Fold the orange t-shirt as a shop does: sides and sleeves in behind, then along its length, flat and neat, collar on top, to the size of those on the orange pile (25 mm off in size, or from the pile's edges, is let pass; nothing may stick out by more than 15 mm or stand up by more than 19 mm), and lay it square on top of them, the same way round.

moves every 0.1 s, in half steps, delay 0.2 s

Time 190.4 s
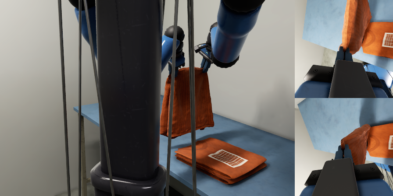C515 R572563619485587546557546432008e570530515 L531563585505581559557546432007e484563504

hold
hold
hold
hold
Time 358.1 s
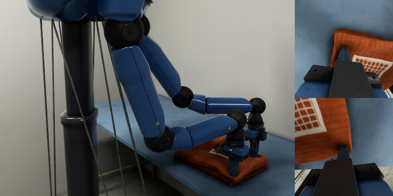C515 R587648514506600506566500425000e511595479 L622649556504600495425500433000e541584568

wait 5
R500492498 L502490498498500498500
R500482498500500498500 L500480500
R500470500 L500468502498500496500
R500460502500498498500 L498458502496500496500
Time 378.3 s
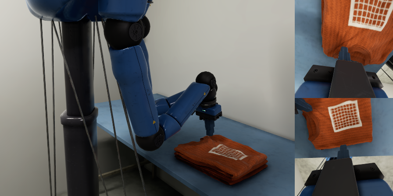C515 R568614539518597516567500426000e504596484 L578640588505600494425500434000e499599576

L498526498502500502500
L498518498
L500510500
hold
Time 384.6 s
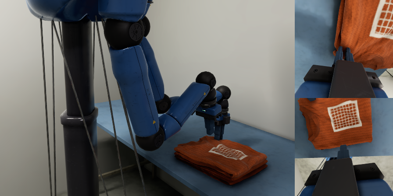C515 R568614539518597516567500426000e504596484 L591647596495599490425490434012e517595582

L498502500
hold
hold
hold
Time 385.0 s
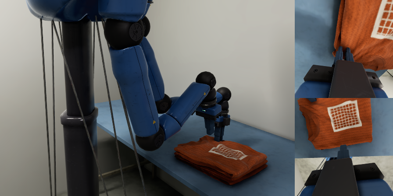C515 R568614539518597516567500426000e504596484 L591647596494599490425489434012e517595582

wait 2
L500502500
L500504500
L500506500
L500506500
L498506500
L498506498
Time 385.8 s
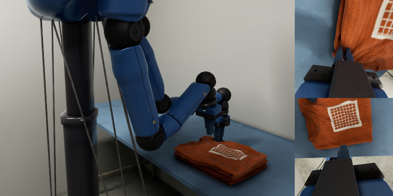C515 R568614539518597516567500426000e504596484 L591648596494599490425489434012e517595582

L500506498
L500504500
hold
L498504502
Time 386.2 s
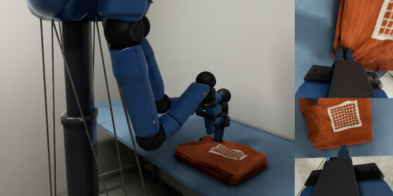C515 R568614539518597516567500426000e504596484 L591649596495599490425489434012e517595582

hold
L498504502
L496504502
hold
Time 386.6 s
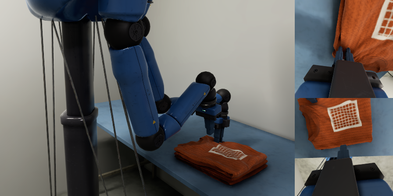C515 R568614539518597516567500426000e504596484 L591650597495599490425489434012e517595582

hold
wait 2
L500494500
L500486500
L500476500
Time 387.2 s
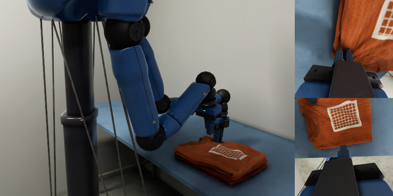C515 R568614539518597516567500426000e504596484 L591650597495599490425489434012e517595582

L500466500500500498500
L500458500
L500452500
L506450502498500496500
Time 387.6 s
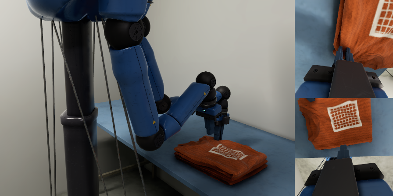C515 R568614539518597516567500426000e504596484 L591644597495599490425490434012e517595582

L510452501496500494500
L520458505496500494500
L530464508498500492500
L531470510498500492500
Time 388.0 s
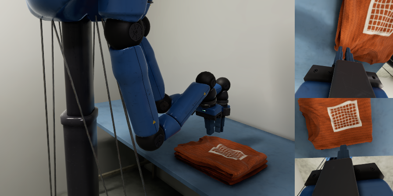C515 R568614539518597516567500426000e504596484 L592633597499599488425491434012e519594583

L526476509498500494500
L522482507498500496500
L514488505
hold
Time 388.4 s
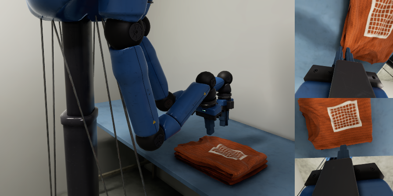C515 R568614539518597516567500426000e504596484 L599627599504599486425494435012e524592585

L502498500
hold
hold
hold
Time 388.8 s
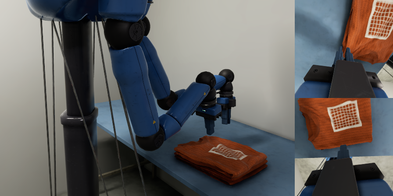C515 R568614539518597516567500426000e504596484 L600626600504599486425494435012e525592586

L494502502
L488506505500500500503
L480510507
L474512507502498500497
L468516510504498500500
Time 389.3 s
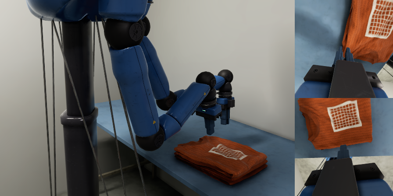C515 R568614539518597516567500426000e504596484 L598627601504599486425494435015e523593585

L465518514504500500493
L465520514504500500500
L465520512506500500500
L465522512506500500500
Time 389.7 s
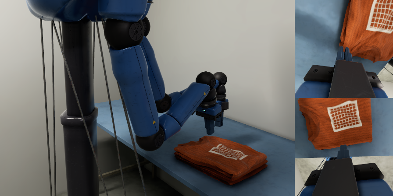C515 R568614539518597516567500426000e504596484 L590631603504599489425496434006e516595584

L467526514504500500494
L473530511506498500500
L478534509506498500500
L486538507
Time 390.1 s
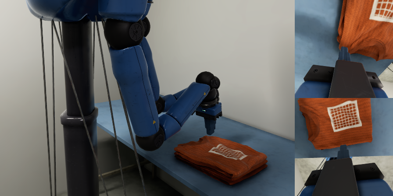C515 R568614539518597516567500426000e504596484 L583637606505600493426499433000e508597582

L494540504
L498538502
L498530500
L498522500
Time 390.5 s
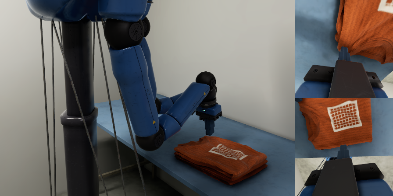C515 R568614539518597516567500426000e504596484 L581646607505600494426499433000e505598581

L500516500
L500508500
hold
hold
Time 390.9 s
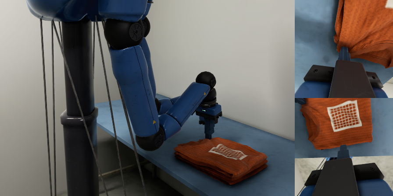C515 R568614539518597516567500426000e504596484 L581650607505600494426499433000e505598581

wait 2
L500502500
L500504500
L500506500
L498506500
L498504500
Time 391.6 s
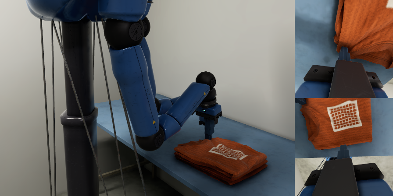C515 R568614539518597516567500426000e504596484 L581650607505600494426500433000e505598581

L500504500
L504504502
L504502504
L504502504
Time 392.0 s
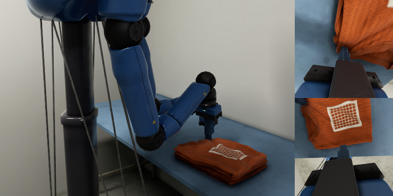C515 R568614539518597516567500426000e504596484 L582651607505600494426500433000e505598581

L504504504
L506504504
L506506504
L504504506
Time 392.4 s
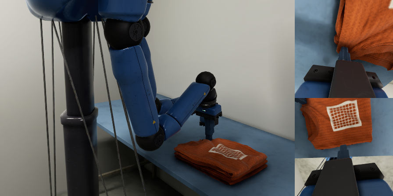C515 R568614539518597516567500426000e504596484 L583652608505600494426499433000e506598581

L504502506
L504504504
L506504504
L506502506
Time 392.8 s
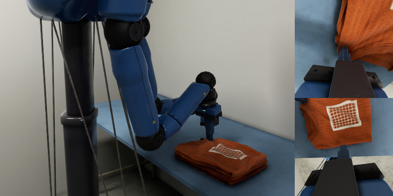C515 R568614539518597516567500426000e504596484 L583652609505600494426499433000e507598582

hold
hold
hold
hold
hold
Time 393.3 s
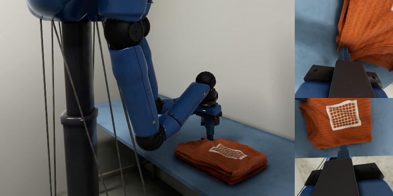C515 R568614539518597516567500426000e504596484 L584652609505600494426499433000e508598582

L502496500
L502488500
L502480502502500500500
L500472502
L500462500
L504458500
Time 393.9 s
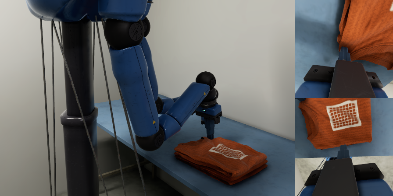C515 R568614539518597516567500426000e504596484 L584649610505600495426500433000e508598582

L512462501496502502500
L522470501490502506500
L532478500488502509500
L538486502490502508500
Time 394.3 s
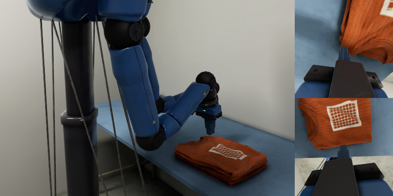C515 R568614539518597516567500426000e504596484 L586640610504600493425498434000e513596584

L536492502492500506500
L530494500494500504500
L522494499496500502500
L516496499496500500500
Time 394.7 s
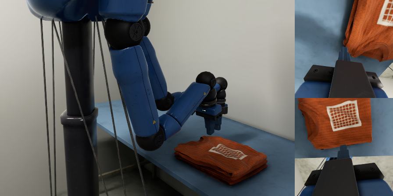C515 R568614539518597516567500426000e504596484 L594638610498599486425489435000e523592589

L508500502
L502500502
hold
hold
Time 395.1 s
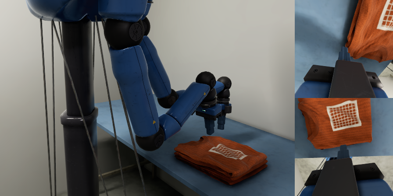C515 R568614539518597516567500426000e504596484 L597637610497599483425487435000e526591590

L500502498498500504500
L502508498494502506500
L504512498493502510500
L504516500489502515500
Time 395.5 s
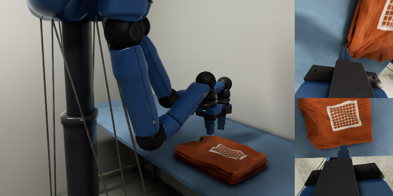C515 R568614539518597516567500426000e504596484 L597638610494598481425484436000e527590590

L504520498485502517500
L506524498485502519500
L506524498485502519500
L504522498485502519500
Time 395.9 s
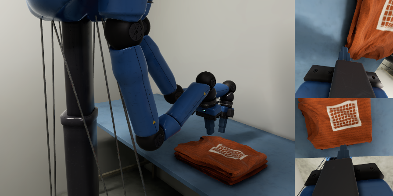C515 R568614539518597516567500426000e504596484 L598643610481594472427467440000e536585594

L504520498485502517500
L504516498487502515500
L502512498491500512500
L502508498494500508500
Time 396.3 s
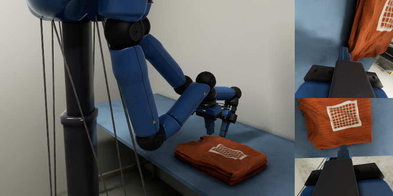C515 R568614539518597516567500426000e504596484 L599647609469587461432451445000e548574600

hold
hold
L498500500
hold
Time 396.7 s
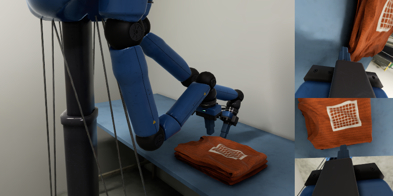C515 R568614539518597516567500426000e504596484 L600649609465585459434447447000e552568602

hold
L498500498
L496500496
L494500494
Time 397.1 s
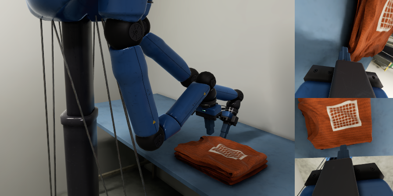C515 R568614539518597516567500426000e504596484 L599649609466585459434447447000e552569602

L492500492
L487500489
L487500489
L487502489
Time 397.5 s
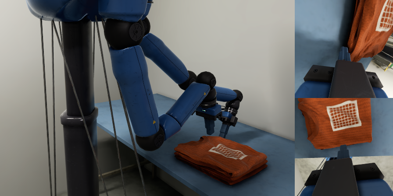C515 R568614539518597516567500426000e504596484 L598649607466585459434448447000e548573600

L487500489
L487500489
L487500487
L487500487
